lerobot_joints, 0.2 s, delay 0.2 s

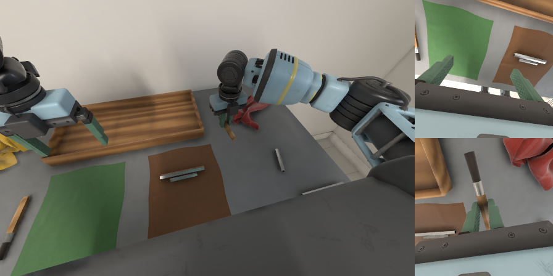R joints 99 35 -79 92 80 -93 49, 534 -182 82, 1 1 -100, 11 -99 0, 17. L joints 138 48 -104 115 -72 88 -116, 431 217 219, 0 0 -100, 0 -100 0, 110. Torso joints 451. Base. Head -14 52. Camera 160 -19 499, 60 -15 -78, -25 -97 0
{"right_j1.pos": 99.3, "right_j2.pos": 35.0, "right_j3.pos": -79.2, "right_j4.pos": 91.6, "right_j5.pos": 80.0, "right_j6.pos": -93.4, "right_j7.pos": 48.7, "right_grip.pos": 15, "left_j1.pos": 137.5, "left_j2.pos": 48.2, "left_j3.pos": -104.3, "left_j4.pos": 114.7, "left_j5.pos": -71.9, "left_j6.pos": 88.0, "left_j7.pos": -116.0, "left_grip.pos": 100, "t1.pos": 450.9, "forward.pos": 0.0, "left.pos": 0.0, "turn_left.pos": 0.0, "pan.pos": -14.3, "tilt.pos": 51.6}

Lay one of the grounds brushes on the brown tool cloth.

{"right_j1.pos": 99.6, "right_j2.pos": 33.5, "right_j3.pos": -79.3, "right_j4.pos": 96.0, "right_j5.pos": 81.0, "right_j6.pos": -94.6, "right_j7.pos": 40.1, "right_grip.pos": 12, "left_j1.pos": 137.5, "left_j2.pos": 48.2, "left_j3.pos": -104.3, "left_j4.pos": 114.7, "left_j5.pos": -71.9, "left_j6.pos": 88.0, "left_j7.pos": -116.0, "left_grip.pos": 100, "t1.pos": 450.9, "forward.pos": -0.2, "left.pos": -0.1, "turn_left.pos": 0.0, "pan.pos": -14.3, "tilt.pos": 51.6}
